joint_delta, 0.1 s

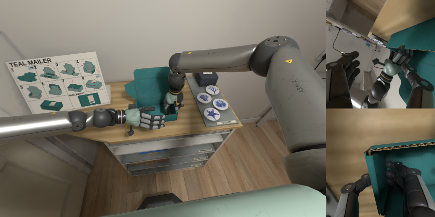R joints 98 21 -116 82 -66 9 62, 600 -134 24, 4 1 -100, 1 100 1, 21, tips 0 -19 144, 23 20 146, 0 20 146, -23 20 146. L joints 83 49 -115 115 3 9 -1, 497 -32 126, 18 -93 -32, 90 29 -33, 100, tips 0 60 145, 23 -58 147, 0 -58 147, -23 -58 147. Torso joints 726. Base. Head -8 50. Camera 132 -10 608, 63 -9 -77, -14 -99 0

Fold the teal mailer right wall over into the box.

R504495487485508511493485t500515494i500492498m500491498r500491497 L405444528442606534491501t500500500i500500500m500499500r500500500 T501 B500500500 E500500
